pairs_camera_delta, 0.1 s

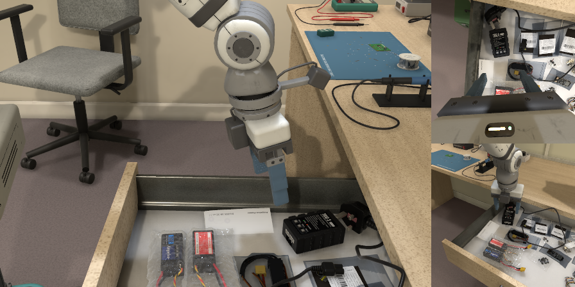R 80 53 701, 19 83 52, 25 48 -84, 74. Camera 522, 0 -87 -49

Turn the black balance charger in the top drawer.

position x=+19 y=+24 z=+17 rotation rx=-0.5 ry=-2.8 rz=-2.1
